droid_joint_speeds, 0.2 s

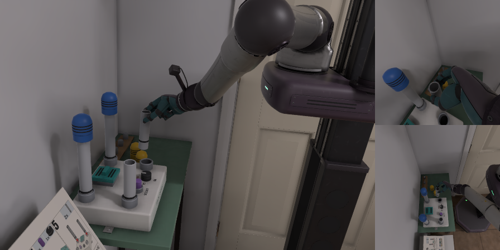R joints -63 87 -46 127 24 -33 134, 493 -34 227, 74 16 -65, 21 -98 0, 24, tips 15 26 124, 24 65 125, 6 66 125, -10 43 56, -22 42 51. Torso joints 841. Base. Camera 295 868 584, 7 -92 -38, -99 -10 8

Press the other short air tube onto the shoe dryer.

[-0.19, 0.18, 0.19, -0.08, 0.32, -0.01, -0.01, 0.90, 0.000, 0.000, 0.000, 0.000, 0.000, 0.000, 0.000, 0.000, 0.000, 0.000, 0.000, 0.000, 0.000, 0.000, 0.000, 0.000, 0.000, 0.000, 0.00]
